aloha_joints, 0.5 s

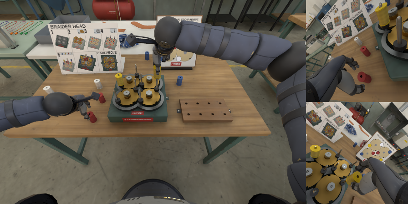R joints 95 23 -87 98 60 -83 74, 583 -19 227, 0 0 -100, 100 4 0, 25, tips 15 26 124, 24 66 125, 7 65 125, -10 42 56, -22 42 51. L joints 79 73 -99 130 37 -75 91, 457 309 75, 0 0 -100, -93 -37 0, 54, tips 15 -12 125, 23 -82 126, 7 -81 125, -10 -40 66, -22 -39 59. Torso joints 686. Base. Head 0 52. Camera 126 0 571, 62 0 -78, 0 -100 0
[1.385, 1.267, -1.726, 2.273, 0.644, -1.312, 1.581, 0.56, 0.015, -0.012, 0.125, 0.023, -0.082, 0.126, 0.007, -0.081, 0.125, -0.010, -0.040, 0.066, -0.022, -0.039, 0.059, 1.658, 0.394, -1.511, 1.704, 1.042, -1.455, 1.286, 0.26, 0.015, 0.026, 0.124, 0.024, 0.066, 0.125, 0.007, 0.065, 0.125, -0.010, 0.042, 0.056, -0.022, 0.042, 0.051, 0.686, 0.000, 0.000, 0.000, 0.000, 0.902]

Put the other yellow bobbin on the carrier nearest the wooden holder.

[1.385, 1.268, -1.726, 2.273, 0.644, -1.311, 1.580, 0.56, 0.015, -0.012, 0.125, 0.023, -0.082, 0.126, 0.007, -0.081, 0.125, -0.010, -0.040, 0.065, -0.021, -0.040, 0.058, 1.633, 0.405, -1.519, 1.713, 1.012, -1.427, 1.298, 0.11, 0.018, 0.051, 0.116, 0.022, 0.053, 0.121, 0.006, 0.054, 0.120, -0.011, 0.042, 0.057, -0.021, 0.042, 0.051, 0.686, 0.000, 0.000, 0.001, 0.001, 0.902]
